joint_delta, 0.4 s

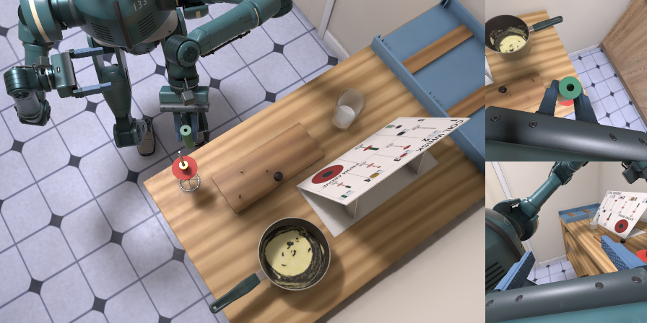R joints 36 22 -1 135 -71 83 -18, 293 -64 300, -9 99 -14, 99 10 10, 110. L joints 127 37 -97 97 -89 75 50, 543 121 331, 63 -13 -77, -22 -97 -1, 26. Torso joints 333. Base. Camera 980 149 1331, -32 8 -94, 21 98 1

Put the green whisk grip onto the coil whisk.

L488445502461490494518475
